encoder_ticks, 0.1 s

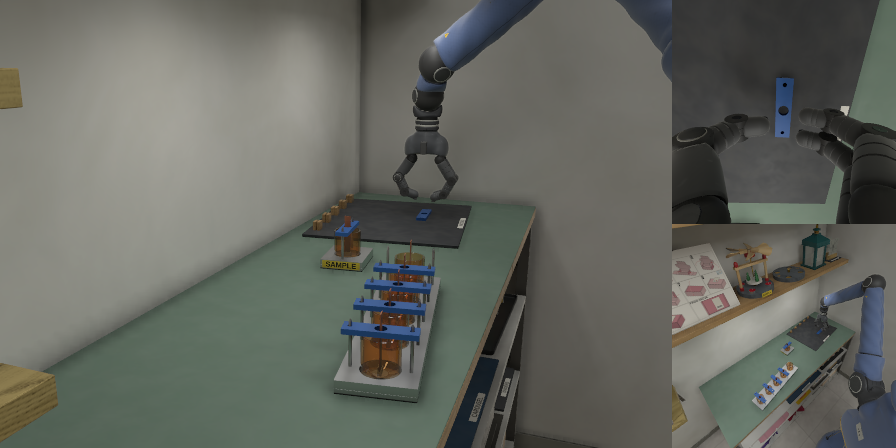R joints 21 133 -82 95 -34 35 -59, 98 -1015 55, 0 1 -100, -70 72 1, 32, tips 0 -28 159, 15 26 160, -15 26 160. Torso joints 529. Base. Camera 1080 323 415, -46 -85 -25, -88 47 0
2291,3563,1114,3130,1664,2451,1372,32,0,-28,159,15,26,160,-15,26,160,529,0,0,2048

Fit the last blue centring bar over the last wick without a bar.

2292,3558,1110,3128,1667,2448,1370,32,0,-28,159,15,26,160,-15,26,160,529,0,0,2048
